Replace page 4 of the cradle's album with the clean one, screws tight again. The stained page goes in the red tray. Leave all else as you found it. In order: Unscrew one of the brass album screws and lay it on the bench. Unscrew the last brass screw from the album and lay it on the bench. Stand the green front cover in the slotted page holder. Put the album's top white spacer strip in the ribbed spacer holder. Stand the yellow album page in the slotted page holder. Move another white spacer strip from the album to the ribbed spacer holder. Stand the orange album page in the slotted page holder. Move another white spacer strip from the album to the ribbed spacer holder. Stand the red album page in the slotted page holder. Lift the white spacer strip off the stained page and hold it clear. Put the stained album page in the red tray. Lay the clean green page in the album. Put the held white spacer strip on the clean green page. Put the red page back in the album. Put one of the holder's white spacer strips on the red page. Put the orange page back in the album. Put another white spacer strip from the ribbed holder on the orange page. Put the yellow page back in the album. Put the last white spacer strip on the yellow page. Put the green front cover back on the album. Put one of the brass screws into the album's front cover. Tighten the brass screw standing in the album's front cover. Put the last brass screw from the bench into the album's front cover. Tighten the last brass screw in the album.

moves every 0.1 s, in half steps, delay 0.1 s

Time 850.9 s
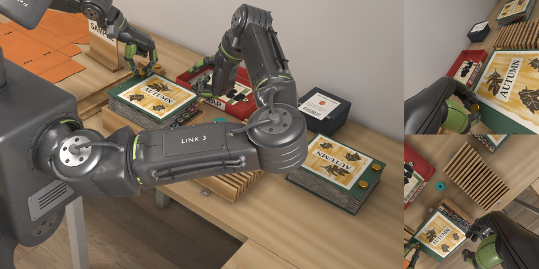C538 R507652498425547546540588475021t515529624i524564625m506565625r490540566l479539560e539620406 L471679547501600500404501474012t518466624i525439626m506440624r490457556l478458551e371628552

L499500498500540500500t499474489i496516494m500510495
L499500498500540500500t499475489
L499500498500538500500m500509496
L499500498500532500500t498475490
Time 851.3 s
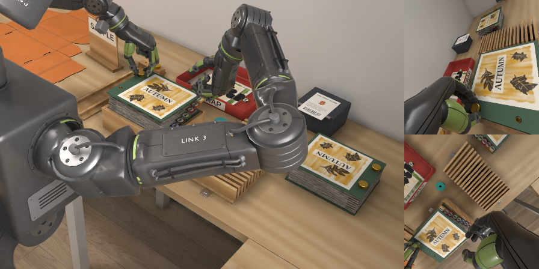C538 R507652498425547546540588475021t515529624i524564625m506565625r490540566l479539560e539620406 L471679547501600500400501502011t519466624i525438626m505441624r490457556l478458551e371631552

L499498496500520500500t497475490
hold
Lt495477490m501507496
hold
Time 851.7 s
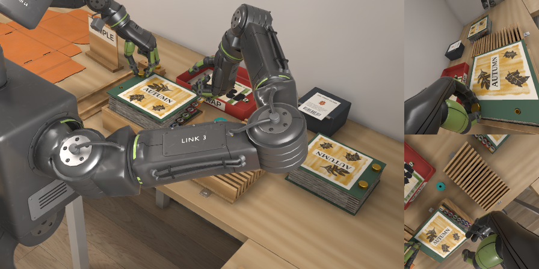C538 R507652498425547546540588475021t515529624i524564625m506565625r490540566l479539560e539620406 L471679547501600500400501510011t519465624i525438626m505442624r490457556l478458551e372633552

L497500497500504500500t494478491i496516494m501506497
L497500497500512500500
L499500496498520501500t494477491i496517494m500507497
L499500496498524501500t498478491e514508501
